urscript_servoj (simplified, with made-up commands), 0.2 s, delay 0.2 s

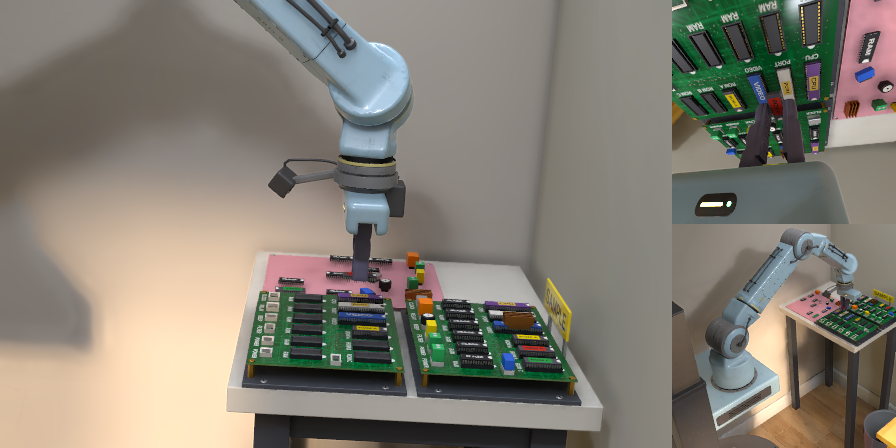R joints -4 53 -1 77 -15 58 -14, 679 42 73, 0 0 -100, -3 100 0, 14. Torso joints 420. Camera 630 -1143 416, 2 97 -24, 100 0 6
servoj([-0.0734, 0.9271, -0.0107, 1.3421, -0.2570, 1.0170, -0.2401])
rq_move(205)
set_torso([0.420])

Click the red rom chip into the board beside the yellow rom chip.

servoj([0.0690, 0.9695, -0.0074, 1.2870, -0.2653, 1.0331, -0.3655])
rq_move(254)
